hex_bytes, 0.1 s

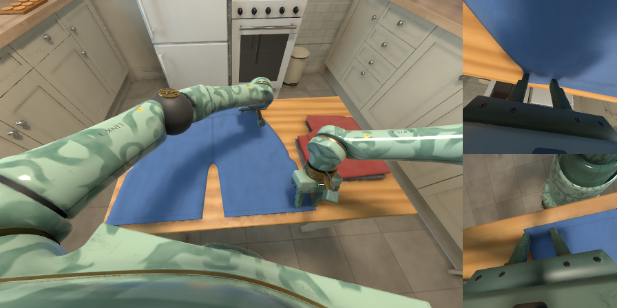R 230 481 124, 3 93 -38, -100 0 -6, 42. L 79 480 541, -6 81 58, -100 -1 -8, 42. Base. Camera 498, 0 85 53, 100 0 0

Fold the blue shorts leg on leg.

8008008008008008009EA8008008008008008009D5800800800
